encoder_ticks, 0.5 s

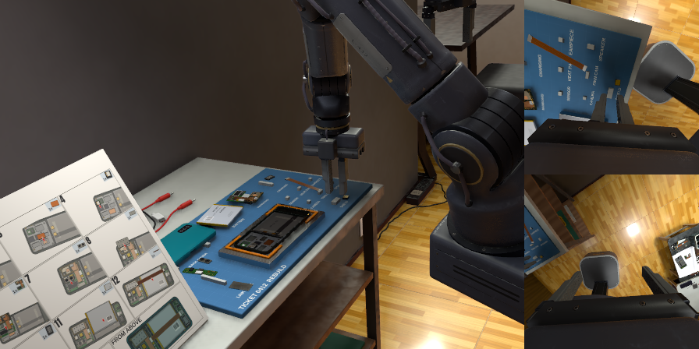R joints -15 16 1 92 -20 77 21, 438 -182 265, 0 0 -100, 0 -100 0, 110. L joints 5 36 14 113 -43 44 -18, 419 171 46, 0 0 -100, -86 -50 0, 18. Torso joints 513. Base. Camera -434 877 557, 78 -49 -39, -57 -82 -10
1880,2234,2055,3100,1820,2930,2285,110,2110,2452,2211,3333,1557,2545,1838,18,513,0,0,2048

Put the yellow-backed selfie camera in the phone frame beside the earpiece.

1881,2233,2055,3101,1820,2929,2284,110,2061,2499,2200,3313,1548,2532,1903,18,513,0,0,2048
